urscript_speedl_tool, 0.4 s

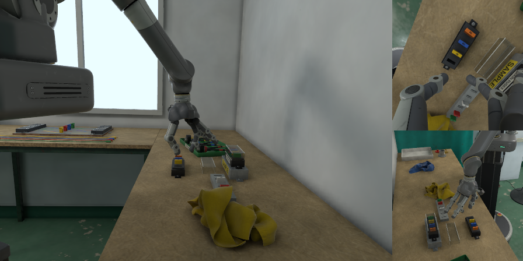R -35 228 932, 7 100 4, 84 -8 54, 40, tips 0 -33 176, 30 125 157, 0 30 178, -30 124 158. Base. Camera 338, 1 17 99, 100 -3 0

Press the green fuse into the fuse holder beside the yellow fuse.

speedl(in_tool([-0.158, -0.007, -0.001, 0.02, 0.12, -1.63]), a=5)
rq_move(188)
set_thumb([0.000, 0.000, 0.000])
set_index([0.000, 0.000, 0.000])
set_middle([0.000, 0.000, 0.000])
set_ring([0.000, 0.000, 0.000])
set_base([0.000, 0.000, 0.000])
